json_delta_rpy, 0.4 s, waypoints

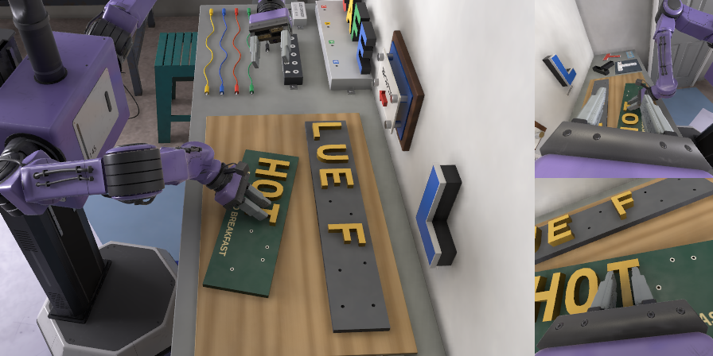R 520 -29 44, 75 -3 -66, -4 -100 0, 29. L 503 182 337, 14 -94 -31, -96 -4 -28, 62. Camera 658 -856 1063, -10 67 -73, 99 16 1

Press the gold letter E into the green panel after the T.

{"right": {"position": {"x": 1.0, "y": -16.3, "z": 36.1}, "rotation": {"roll": 0.0, "pitch": 0.1, "yaw": -0.3}, "grip": 0.32}, "left": {"position": {"x": 28.3, "y": -16.0, "z": -40.7}, "rotation": {"roll": 1.5, "pitch": 5.6, "yaw": 18.6}}}
